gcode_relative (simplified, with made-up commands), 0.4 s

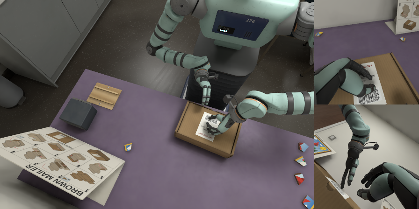R 404 -34 121, 86 22 -45, 43 14 89, 13, tips 12 26 105, 18 52 105, 4 52 105. L 477 7 115, -29 -60 -74, -90 -8 42, 23, tips 12 -28 104, 18 -51 105, 3 -76 110. Base. Camera 768 -76 850, -36 -19 -91, -34 94 -6

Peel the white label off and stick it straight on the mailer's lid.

T1 G91 G1 X3.0 Y-58.4 Z19.5 A-2.8 B10.3 C19.5 S12.9
T2 G91 G1 X-29.4 Y1.7 Z-7.6 A0.0 B-0.1 C0.3 S14.1
T2 M100 (middle) 1.6 22.5 -2.8
